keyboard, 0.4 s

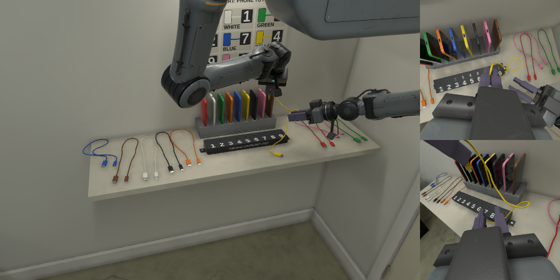R 321 592 1048, -75 43 50, 58 7 81, 22. L 228 505 1081, 8 83 55, 99 0 -15, 6. Base. Camera 1514, 1 56 83, 100 -1 0

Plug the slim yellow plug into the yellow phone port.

R> d14 f22 w2 k10 e3 l12 L> a31 r2 w45 q15 l1 x6
